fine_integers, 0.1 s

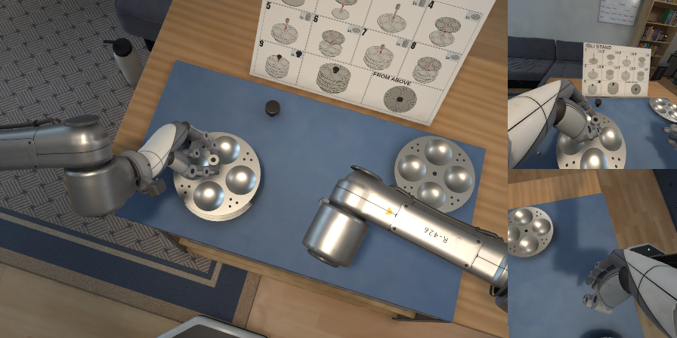R 541 -123 109, 61 37 -71, -45 -58 -68, 17, tips 16 34 134, 25 67 135, 7 67 136, -11 43 71. L 550 108 180, 11 -63 -77, -98 -18 0, 6, tips 16 -34 135, 17 -66 136, 7 -47 76, -11 -44 67. Base. Camera 314 -44 1039, 27 8 -96, 30 -95 0
54115,-12339,10908,-22684,9093,-6109,1709,1584,3398,13395,2525,6745,13503,706,6709,13568,-1063,4344,7134,54974,10753,18044,19998,-16603,7224,644,1577,-3395,13463,1710,-6620,13572,697,-4697,7566,-1102,-4442,6738,0,0,0

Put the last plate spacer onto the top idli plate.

54085,-12336,10916,-22683,9107,-6119,1680,1606,3420,13429,2523,6753,13502,707,6702,13570,-1063,4347,7182,54956,10700,18082,19988,-16619,7207,316,1580,-3596,13436,1737,-6316,13486,692,-4704,7644,-1101,-4392,6824,0,-2,0
